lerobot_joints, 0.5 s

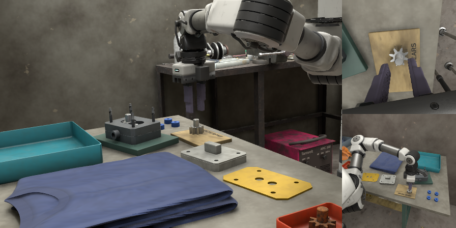R joints -52 108 78 131 69 86 -24, 569 -106 82, 1 -1 -100, -84 -54 0, 29. Torso joints 583. Base. Camera 696 1056 328, -5 -97 -22, -100 6 -6
{"j1.pos": -51.8, "j2.pos": 108.1, "j3.pos": 77.9, "j4.pos": 131.3, "j5.pos": 69.0, "j6.pos": 86.4, "j7.pos": -23.8, "grip.pos": 26, "t1.pos": 582.9, "forward.pos": 0.0, "left.pos": 0.0, "turn_left.pos": 0.0}

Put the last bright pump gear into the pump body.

{"j1.pos": -51.4, "j2.pos": 106.2, "j3.pos": 82.9, "j4.pos": 133.1, "j5.pos": 73.7, "j6.pos": 83.6, "j7.pos": -24.8, "grip.pos": 26, "t1.pos": 582.8, "forward.pos": -0.1, "left.pos": 0.2, "turn_left.pos": 0.0}
